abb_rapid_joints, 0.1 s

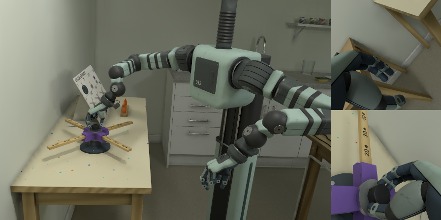R joints 63 63 106 114 69 48 -29, 480 -310 104, 1 1 -100, 93 -38 0, 27, tips 13 19 105, 20 58 105, 5 59 105, -9 36 49. L joints 121 117 49 139 54 14 -103, 302 320 116, -1 1 -100, -88 48 1, 34, tips 12 -16 104, 20 -63 106, 5 -63 105, -8 -34 56. Torso joints 795. Base. Camera 877 919 620, -50 -81 -31, -86 51 7
T_ROB_R: MoveAbsJ [63.3,63.3,106.3,113.9,69.4,47.9,-28.9], vmax, fine, tool0;
T_ROB_R: g_MoveTo 27.1;
T_ROB_R: Set_thumb [13.0,18.7,104.5];
T_ROB_R: Set_index [20.4,58.1,105.3];
T_ROB_R: Set_middle [5.3,58.7,104.9];
T_ROB_R: Set_ring [-8.8,35.9,48.6];
T_ROB_L: MoveAbsJ [120.7,117.0,48.9,138.8,54.1,14.2,-102.6], vmax, fine, tool0;
T_ROB_L: g_MoveTo 34.4;
T_ROB_L: Set_thumb [12.3,-15.8,104.2];
T_ROB_L: Set_index [20.2,-62.9,105.8];
T_ROB_L: Set_middle [4.8,-62.8,105.5];
T_ROB_L: Set_ring [-8.0,-33.8,55.6];
Set_torso [794.8];
Set_base [0.0,0.0,0.0];

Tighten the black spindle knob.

T_ROB_R: MoveAbsJ [62.9,65.9,106.0,114.7,64.1,45.5,-37.4], vmax, fine, tool0;
T_ROB_R: g_MoveTo 28.7;
T_ROB_R: Set_thumb [13.1,17.9,104.5];
T_ROB_R: Set_index [20.3,59.0,105.2];
T_ROB_R: Set_middle [5.3,59.5,104.8];
T_ROB_R: Set_ring [-8.8,34.7,48.8];
T_ROB_L: MoveAbsJ [120.6,117.1,48.9,139.0,54.1,14.3,-102.5], vmax, fine, tool0;
T_ROB_L: g_MoveTo 35.2;
T_ROB_L: Set_thumb [12.4,-15.6,104.2];
T_ROB_L: Set_ring [-8.1,-33.8,54.9];
Set_base [-0.1,0.0,0.0];
